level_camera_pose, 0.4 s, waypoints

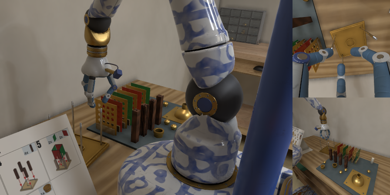R -140 344 769, -4 100 2, -93 -3 -36, 38, tips 0 -27 145, 26 15 145, -21 12 144. Base. Camera 542, 2 39 92, 100 -6 0
R465586442496600502407497464038t500500500i500500500m500500500 B500500500

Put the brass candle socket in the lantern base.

R496590445499600501401499513050t500494502i503502502m492505503
